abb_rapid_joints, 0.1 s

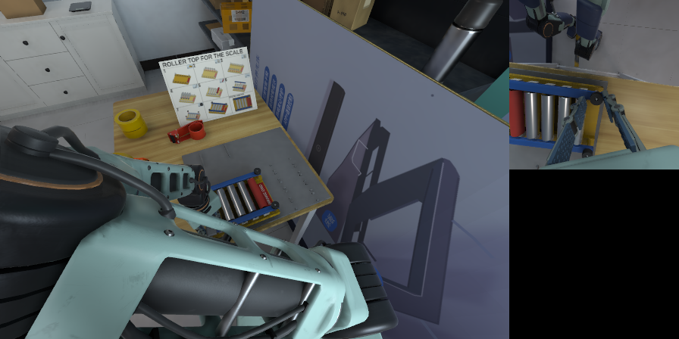R joints -96 41 -52 134 62 34 132, 253 259 83, 1 -1 -100, -68 73 -2, 38. Torso joints 326. Camera -7 132 734, 59 -3 -80, -6 -100 0
MoveAbsJ [-95.7,40.9,-51.7,133.8,61.6,34.5,132.4], vmax, fine, tool0;
g_MoveTo 37.6;
Set_torso [326.4];

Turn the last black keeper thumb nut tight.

MoveAbsJ [-90.8,37.2,-45.9,134.2,56.0,29.8,108.6], vmax, fine, tool0;
g_MoveTo 37.2;
